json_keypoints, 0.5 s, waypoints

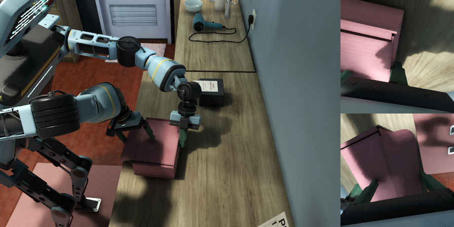R 480 1 70, 35 -1 -94, -94 1 -35, 109. L 646 18 49, -7 -50 -86, 100 -5 -5, 0. Base. Camera 746 -685 914, -14 70 -70, 99 17 -3
{"right": {"points": [437.2, 1.2, 182.0, 540.0, 0.2, 92.6, 419.0, 0.9, 46.9]}, "left": {"points": [654.1, 78.1, 152.9, 656.0, 17.3, 49.0, 636.1, 18.3, 49.9]}, "base": [0.0, 0.0, 0.000]}

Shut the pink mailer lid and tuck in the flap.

{"right": {"points": [434.6, 0.3, 171.1, 553.4, -0.7, 105.1, 446.3, 0.5, 35.7]}, "left": {"points": [652.5, 76.6, 151.9, 653.7, 15.7, 48.1, 633.8, 16.8, 49.1]}, "base": [0.5, -0.1, 0.000]}
